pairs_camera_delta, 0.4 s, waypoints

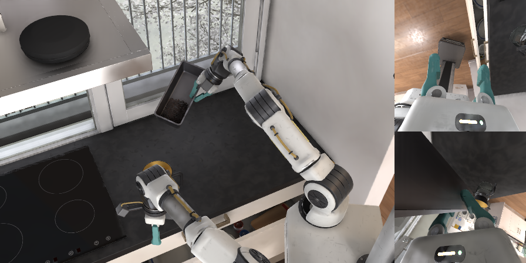R -7 -123 1642, -61 63 49, 76 63 14, 3. L -101 249 1236, 1 69 72, 11 -72 68, 72. Camera 1355, -1 -69 -73

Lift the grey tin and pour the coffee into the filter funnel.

R: position x=-83 y=+30 z=-48 rotation rx=+6.8 ry=-10.6 rz=-5.1 grip=-3 | L: position x=+0 y=+0 z=+0 rotation rx=+0.1 ry=+0.0 rz=+0.0
